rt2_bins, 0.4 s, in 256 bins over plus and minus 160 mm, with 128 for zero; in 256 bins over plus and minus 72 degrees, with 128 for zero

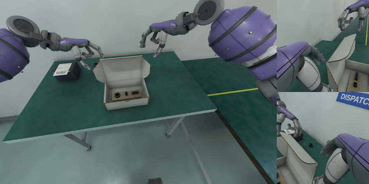R 583 -123 240, 3 40 -92, 82 51 25, 60, tips 15 9 124, 24 84 126, 7 84 125, -10 41 66. L 599 119 193, -22 -46 -86, -70 69 -20, 61, tips 15 -9 124, 24 -84 125, 7 -85 125, -10 -40 66. Base. Camera 176 -12 458, 63 -10 -77, -16 -99 0

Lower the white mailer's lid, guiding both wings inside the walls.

0 137 134 95 137 139 149 95 128 128 128 128 128 128 128 128 128 128 128 128 125 122 120 128 128 129 93 128 128 128 128 128 128 128 128 128 128 128 128 128 128 128
